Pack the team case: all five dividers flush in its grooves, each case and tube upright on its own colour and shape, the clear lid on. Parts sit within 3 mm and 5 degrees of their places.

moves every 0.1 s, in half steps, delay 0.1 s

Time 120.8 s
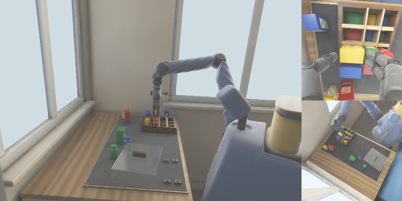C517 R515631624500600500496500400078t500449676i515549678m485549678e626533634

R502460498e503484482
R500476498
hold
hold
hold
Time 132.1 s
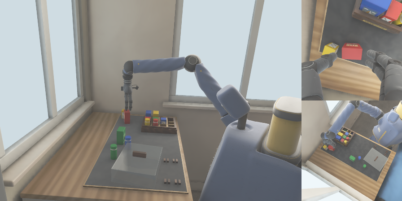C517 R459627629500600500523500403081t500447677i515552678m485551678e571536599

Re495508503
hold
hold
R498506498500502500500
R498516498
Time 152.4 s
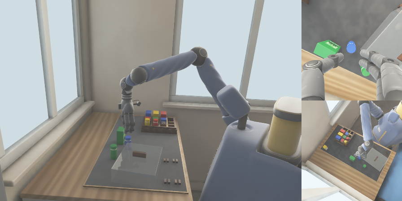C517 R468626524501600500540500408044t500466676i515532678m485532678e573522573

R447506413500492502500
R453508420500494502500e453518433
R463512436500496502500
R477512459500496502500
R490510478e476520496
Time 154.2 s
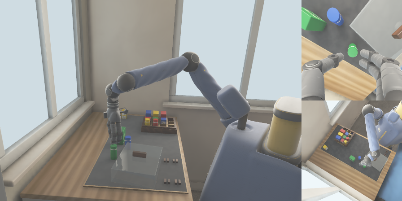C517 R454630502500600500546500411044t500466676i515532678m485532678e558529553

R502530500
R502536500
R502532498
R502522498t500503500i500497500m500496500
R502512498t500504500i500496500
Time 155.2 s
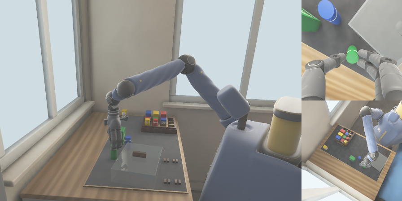C517 R454640502500600500546500411031t500472676i515527678m485526678e554533558

Ri500496500m500496500
Rt500499500m500501500
R500496498t500500501i500501500m500499500
R502486498t500504499i500499500m500497499
R504470501500498500500t500509498i500496499m500494499
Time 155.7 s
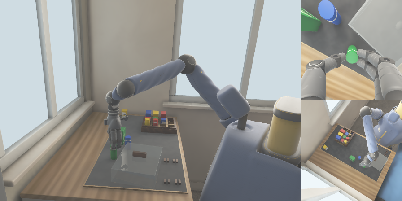C517 R454639502500600500546500411030t500472677i515524678m485525678e554533558

R509446508500496500500t500507498
R517428517500494500500t500504499i500496499m500496499
R532422538500492500500t500503499i500496499m500496499
R549428558500492500500t500501502i500497501m500497501e564454526
R560442572500490500500t500501502e572456541
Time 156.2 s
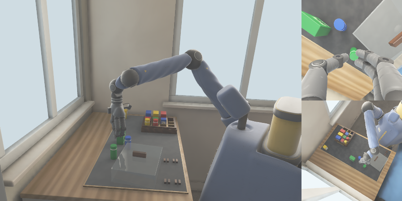C517 R459623508500600500550500414015t500481675i515519677m485518677e562525558

R565456579500488498500t500501501i500498501m500498501e570464553
R566470583500486498500t500504500i500496500m500496500e569472559
R566480583500486498500t500505500i500496500m500495500e571476559
R568486583500486498500i500496500m500495500e571480557
R570490584500486498500t500504500i500496500m500495500e571484556
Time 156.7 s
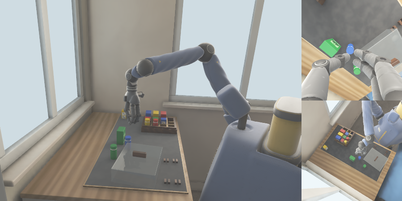C517 R477614531500600500561500420007t500485676i515515678m485514678e583516573

R570494584500484498500t500505500i500496500m500495500e572488554
R568496583500484498500i500496500m500495500e570490549
R566498583500486498500t500504500i500496500e569490545
R568500583502486498500i500495500e569496547
R568500583502484498500t500503499i500498499m500497499e560510564
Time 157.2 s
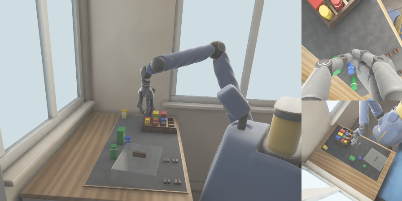C517 R496613555500600499571499430000t500491676i515509678m485507678e605512589

R568502583500486498500t500507497i500496498m500494498e553526581
R566504583500486498500t500510496i500494497m500492497e553528579
R566508583502486498500
R568512583502488498500t500502499i500499500m500498499
R567518579502490498500t500499500i500500501m500499500
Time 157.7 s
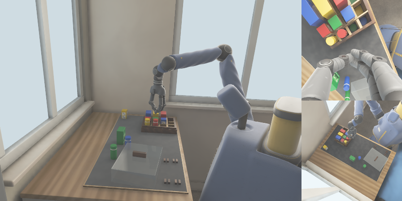C517 R515615580500600499580499441000t500494675i515506677m485505678e623517609

R556528571502492498500t500501500e553516534
R545532557500494498500t500501500e540516527
R528530534
R514524513502498498500m500499500
R504512503
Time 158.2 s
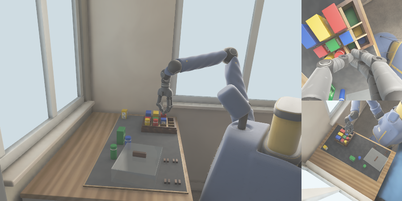C517 R528623595501600498584498445000t500493676i515507678m485506678e638522619

Rt500501500
R501498496m500499499
hold
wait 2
R499496496
hold
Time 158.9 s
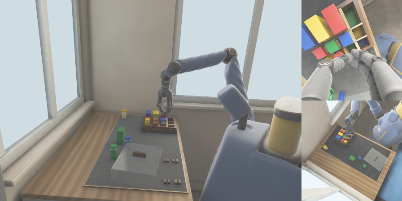C517 R528624596501600499584498446000t500493676i515507678m485506678e637522619

hold
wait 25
R492498488t500499500i500501500m500501500
R482498474500502500500t500490501i500509501m500509501
R467498456500504500500t500484500i500519500m500519500
R454498439500506500500t500478500i500521500m500520500e448494483
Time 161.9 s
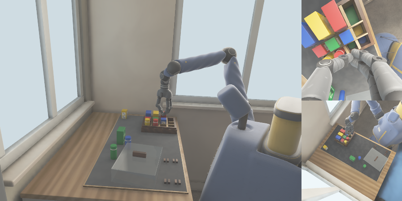C517 R526624593501600499584498445000t500491677i515509678m485508678e635522619

R442498425500508500500t500481500i500518500m500519500e434492474
R438496418500512500500i500511500e426496472
R434498415500514502500t500494500e424500470
R434498415500514502500
R434496413500514502500
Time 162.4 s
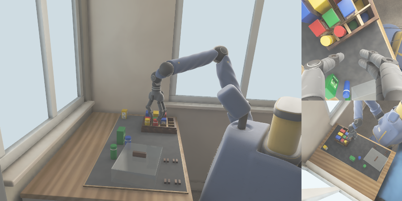C517 R510624573502600500578498438042t500467677i515532678m485532678e616520610

R434498413500514502500
R434498413500516502500e422506458
R434498413500516502500e425506452
R434496413500516502500e426510448
R434498413500518502500e424512446
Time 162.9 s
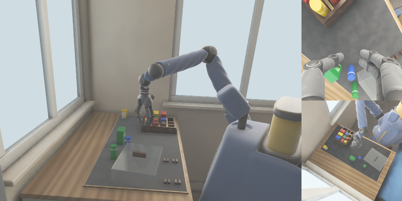C517 R492624549501600500568499427044t500466677i515532678m485532678e594520597

R434500415500516502500e427514444
R434500413500516502500e427516440
R434502413500516502500e428520436
R434502413500514502500e431522431
R434506413500512502500e434524427
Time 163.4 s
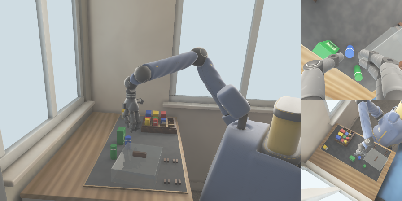C517 R473625526501600500556500417044t500466677i515532678m485532678e573523578

R436508415500512502500
R442514425500510502500
R451518436500506502500
R469520458500504502500
R485516479
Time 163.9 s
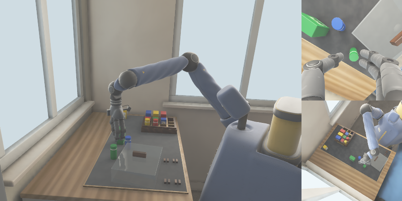C517 R456628504501600500547500412044t500466677i515532678m485532678e557530558

R497508493
hold
R502498500
hold
hold
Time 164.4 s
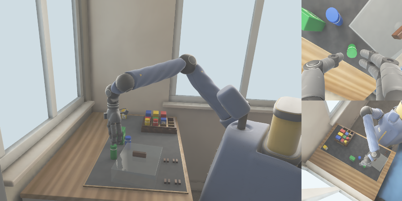C517 R454631502500600500546500411044t500466677i515532678m485532678e554532557

hold
R502498500
hold
R502498500
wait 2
R500508500
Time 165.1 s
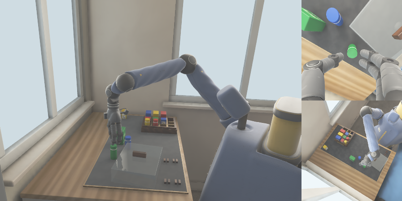C517 R454631502500600500546500411044t500466677i515532678m485532678e554532557

R500518500
R500530500
R502534498
R502530498
R502522498t500505500i500496500m500495500
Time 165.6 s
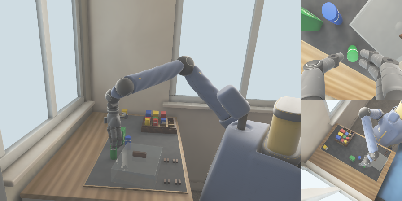C517 R454638502500600500546500411044t500466677i515532678m485532678e552535560

R502510498t500506500i500495500m500494500
Ri500495500
Rt500506500i500495500m500494500
Rt500506500i500495500m500494500
Rt500506500i500495500m500494500
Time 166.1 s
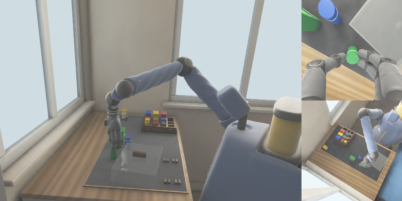C517 R454641502500600500546500411030t500473677i515527678m485526679e551537561

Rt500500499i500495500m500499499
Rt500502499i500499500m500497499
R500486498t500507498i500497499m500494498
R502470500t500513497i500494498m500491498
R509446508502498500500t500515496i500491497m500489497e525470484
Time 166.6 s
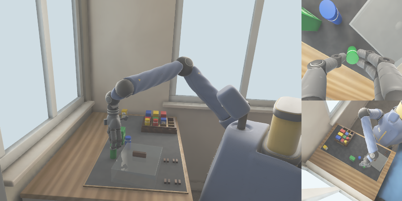C517 R454639502500600500546500411027t500475677i515524678m485525679e551536561

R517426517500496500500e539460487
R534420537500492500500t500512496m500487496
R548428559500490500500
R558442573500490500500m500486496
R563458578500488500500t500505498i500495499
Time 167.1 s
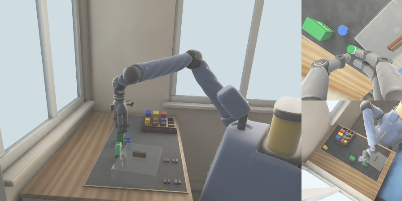C517 R462620513500600500552500415006t500487673i515516676m485514676e564526563

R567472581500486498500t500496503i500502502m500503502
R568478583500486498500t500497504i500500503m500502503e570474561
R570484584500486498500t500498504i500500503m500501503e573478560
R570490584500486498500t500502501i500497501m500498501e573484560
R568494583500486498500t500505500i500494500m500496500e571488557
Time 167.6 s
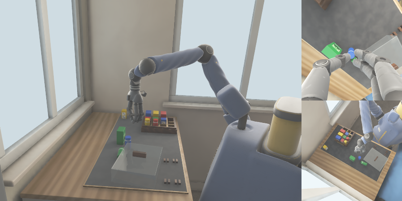C517 R481614536500600500563500422006t500486677i515515679m485514678e584518581

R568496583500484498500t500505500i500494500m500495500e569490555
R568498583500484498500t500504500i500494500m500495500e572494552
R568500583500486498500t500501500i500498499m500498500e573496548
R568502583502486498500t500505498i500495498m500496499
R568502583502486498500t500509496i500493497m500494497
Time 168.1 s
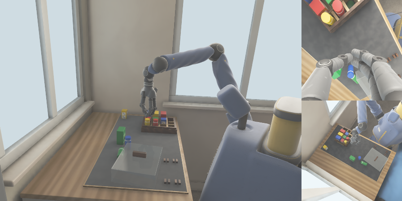C517 R500614560500600499573499432000t500491677i515508678m485509678e606516598

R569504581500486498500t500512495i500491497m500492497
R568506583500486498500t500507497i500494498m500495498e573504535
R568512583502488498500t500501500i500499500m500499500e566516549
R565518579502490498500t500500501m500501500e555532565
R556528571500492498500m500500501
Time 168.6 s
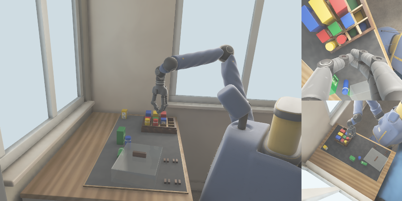C517 R519617584500600499581499442000t500494676i515506678m485507677e627518611

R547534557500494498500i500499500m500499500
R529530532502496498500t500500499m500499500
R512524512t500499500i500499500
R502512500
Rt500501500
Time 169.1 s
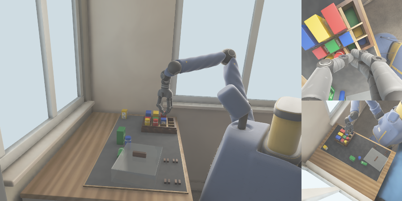C517 R528625596501600499584498445000t500493676i515507678m485507678e636525623

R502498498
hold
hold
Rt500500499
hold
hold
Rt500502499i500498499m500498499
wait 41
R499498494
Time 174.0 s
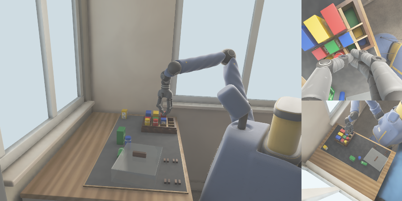C517 R528625596501600499584499445000t500493676i515506678m485507678e636525623

R497498485t500499500i500501500m500501500
R493496472500504500500t500491501i500509501m500508501
R485496449500510500500t500484501i500514500m500515501
R477498425500514500500t500483500i500517500m500516500e462492483
R470498407500518500500m500512500
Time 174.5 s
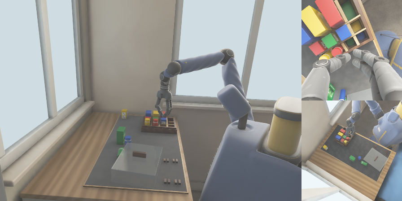C517 R525625587501600499581499441010t500482677i515515678m485516678e633524622

R468496397500524500500
R468498397500530502500t500498500e441498479
R468498395500532502500e439498475
R469498393500534502500e436500474
R466498394498536502500e432502471
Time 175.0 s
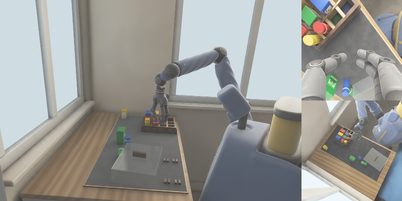C517 R517625560501600500563500422028t500474676i515524678m485524678e617521613

R466496394498538502500e431504467
R466498394498538500500e429506463
R466498394498538500500
R466498394500538502500
R468498395500538502500
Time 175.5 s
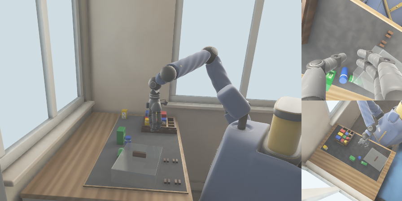C517 R507625531501600500531500405028t500474676i515525678m485525678e597521601

R469498393498536502500e433506445
R466500394498534500500
R468500395500532500500
R468500395500530502500
R468500395500526502500e443510431
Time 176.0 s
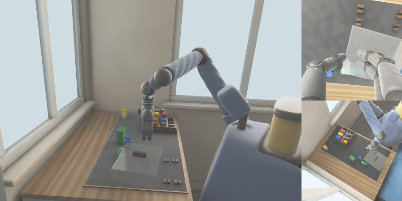C517 R498625502501600501498501400028t500474676i515525678m485525678e578523584

R470502405500520502500e452510430
R474504418500516502500e458512442
R482506442498510500500e468512462
R492506466498506500500
R497502485
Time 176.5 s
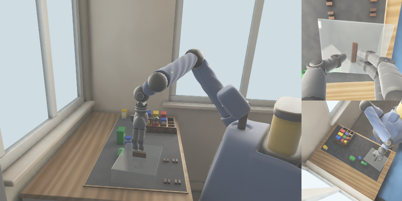C517 R491627480501600501482501402028t500474676i515525678m485525678e566525565

hold
hold
hold
R502508498
R503520496
